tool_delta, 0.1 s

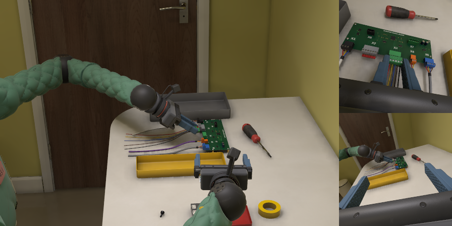R 118 755 1250, 3 7 100, 100 1 -3, 110. L 65 909 1714, 81 59 4, 5 0 -100, 24. Camera 956, -1 44 90, 100 2 0

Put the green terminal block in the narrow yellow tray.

R500500500500500500500 L528503479500500500477
